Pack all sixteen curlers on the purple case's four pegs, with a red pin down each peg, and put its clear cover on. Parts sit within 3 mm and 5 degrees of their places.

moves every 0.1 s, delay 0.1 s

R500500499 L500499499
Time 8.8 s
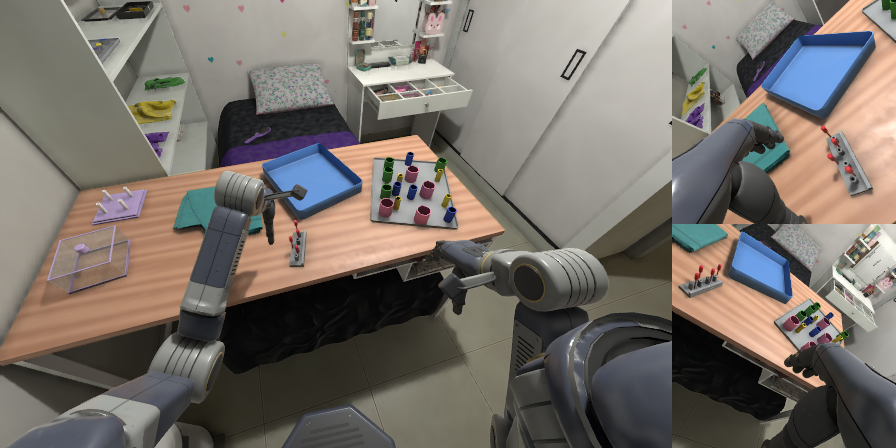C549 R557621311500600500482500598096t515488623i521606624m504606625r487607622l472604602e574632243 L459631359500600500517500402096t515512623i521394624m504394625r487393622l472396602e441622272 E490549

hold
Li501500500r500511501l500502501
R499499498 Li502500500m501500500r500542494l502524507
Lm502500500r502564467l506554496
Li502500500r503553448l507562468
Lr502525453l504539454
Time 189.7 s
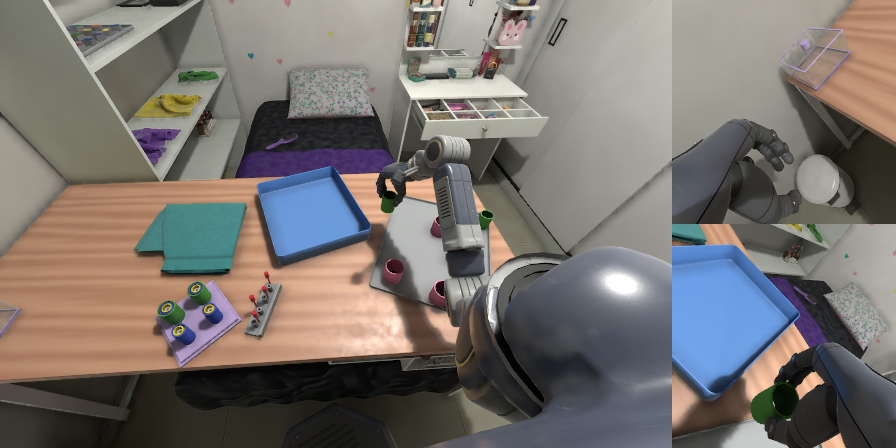C549 R538630383500600501442499582034t515522624i524570626m506571625r490541557l479540552e567620300 L357626241500600500598500481029t514475624i524431625m506431625r490460566l479461560e424630199 E474549

R455500468499489500500m500495499r500502499l500501499e491508492
R455500468500490501500e489508492
R455500467500490501500
R455499467499489500500
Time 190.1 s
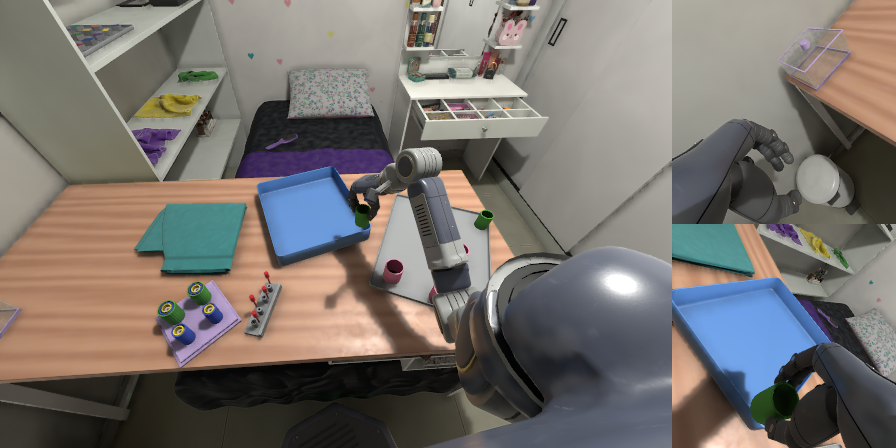C549 R518631370500600501430500572034t515522624i524570626m506571625r490543556l478542551e563624296 L357626241500600500598500481029t514475624i524431625m506431625r490460566l479461560e424630199 E474549

R455499468499489500500
R455500468500490500500
R454500468500490500500
R455499468500489501500
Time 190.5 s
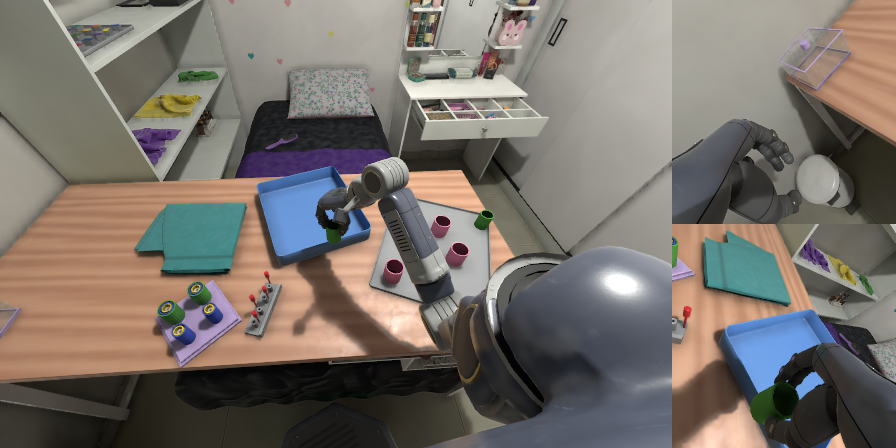C549 R498631355501600500420500560034t515522624i524570626m506571625r490543556l478542551e557627294 L357626241500600500598500481029t514475624i524431625m506431625r490460566l479461560e424630199 E474549

R455499468500489501500
R455500467500490500500e489498507
R455500467500490500500
R456499468500490501500
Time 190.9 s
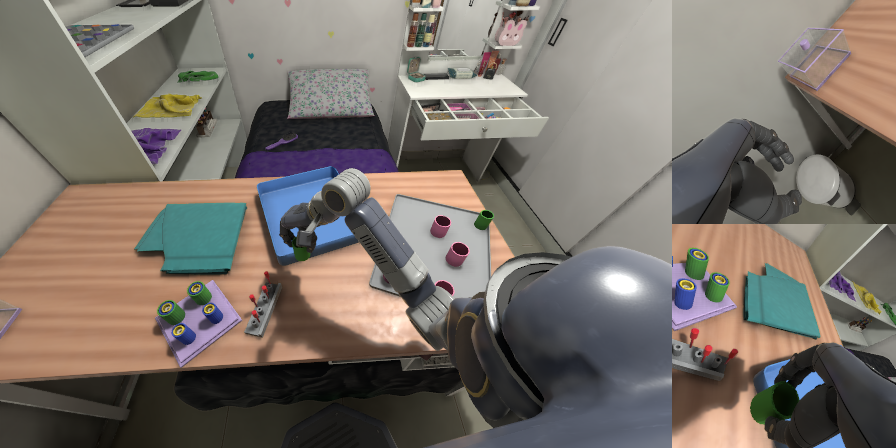C549 R478631341501600500411501546034t515522624i524570626m506571625r490543556l478542551e552627296 L357626241500600500598500481029t514475624i524431625m506431625r490460566l479461560e424630199 E474549

R455499468500490501500
R455499468500489501500
R455499468500489501500
R456500468499490500500
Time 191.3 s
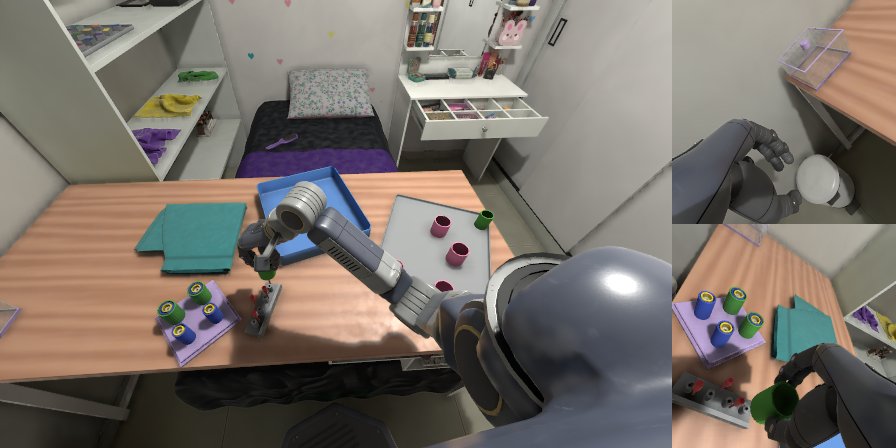C549 R458630328500600500405500531034t515522624i524570626m506571625r490543556l478542551e544624300 L357626241500600500598500481029t514475624i524431625m506431625r490460566l479461560e424630199 E474549

R456500468500490500500e474487514
R456499468500490501500
R455499468500490501500
R455499468500489501500
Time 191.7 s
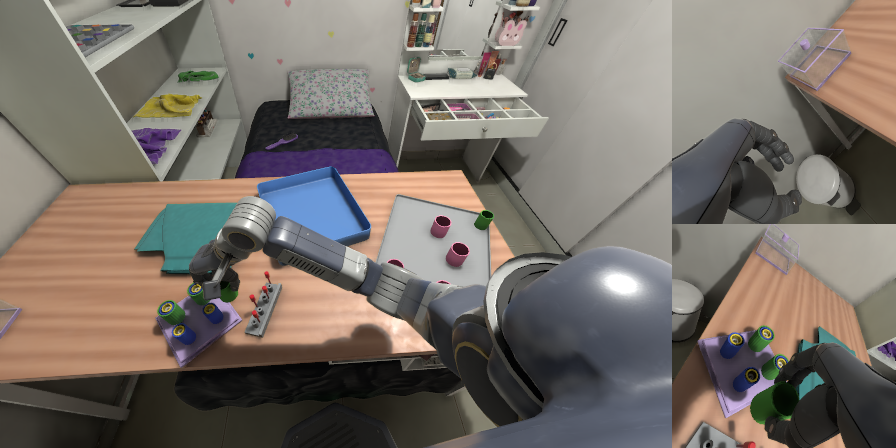C549 R438631314501600500401501516034t515522624i524570626m506571625r490543556l478542551e532619306 L357626241500600500598500481029t514475624i524431625m506431625r490460566l479461560e424630199 E474549

R457500469500490501500
R460504471500491501500
R466508475500492501500
R479511485500495501500
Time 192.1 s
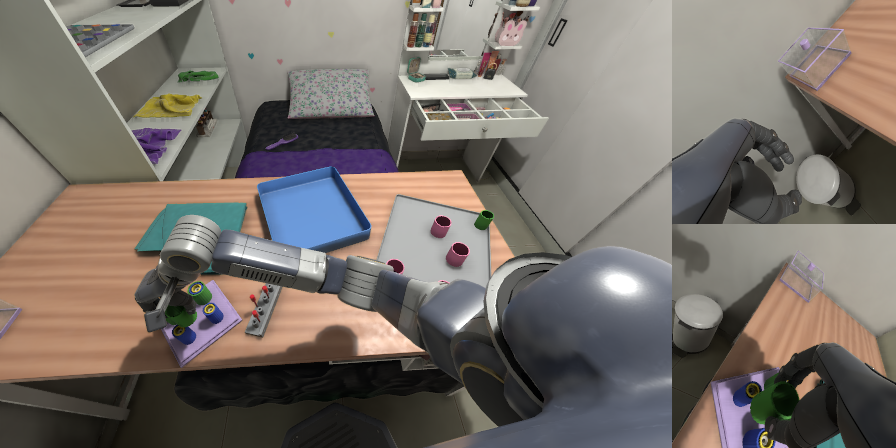C549 R419632300501600500400501501034t515522624i524570626m506571625r490543556l478542551e517613307 L358626241500600500598500481029t514475624i524431625m506431625r490460566l479461560e424630199 E474549

R492512494500498501500
R499508498500499501500
hold
R502499500
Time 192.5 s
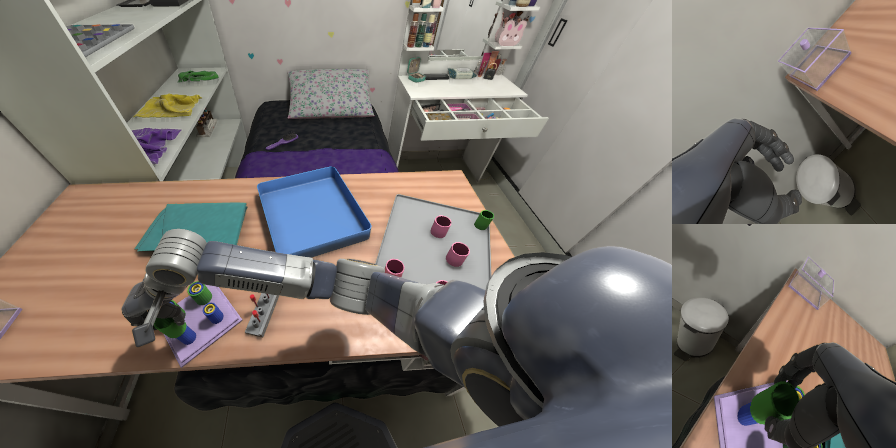C549 R415636298500600500400500497034t515522624i524570626m506571625r490543556l478542551e513612305 L358626241500600500598500481029t514475624i524431625m506431625r490460566l479461560e424630199 E474549

hold
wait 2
R502499500
R503499500
hold
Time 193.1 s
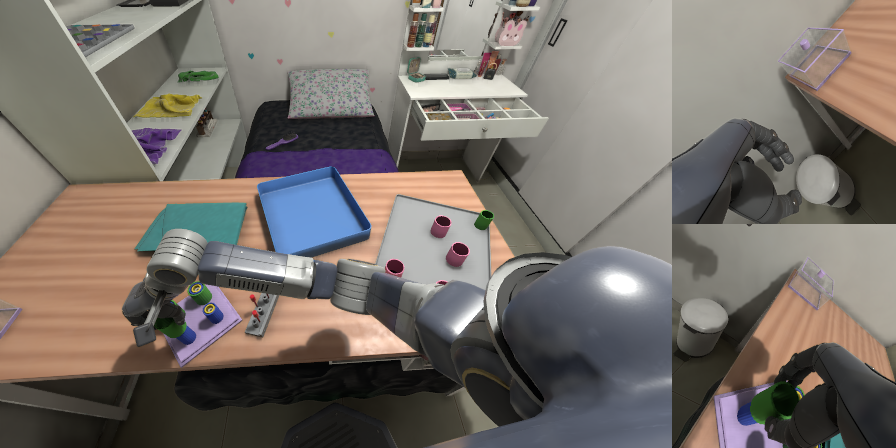C549 R415636298500600500400500498034t515522624i524570626m506571625r490543556l478542551e513612305 L358626241500600500598500481029t514475624i524431625m506431625r490460566l479461560e424630199 E474549

hold
hold
R501502500
R501504500
R501506500
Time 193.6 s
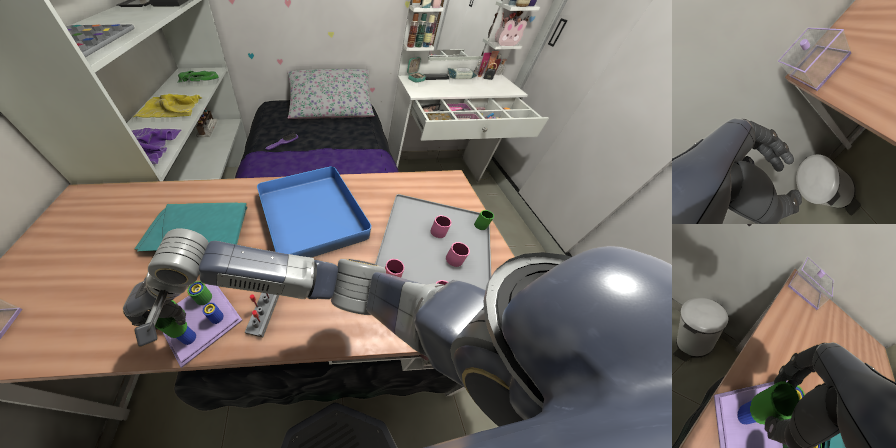C549 R415636298500600500400500498034t515522624i524570626m506571625r490543556l478542551e514613305 L358626241500600500598500481029t514475624i524431625m506431625r490460566l479461560e424630199 E474549

R501508500
R501511499
R501515499
R501521500499500501500
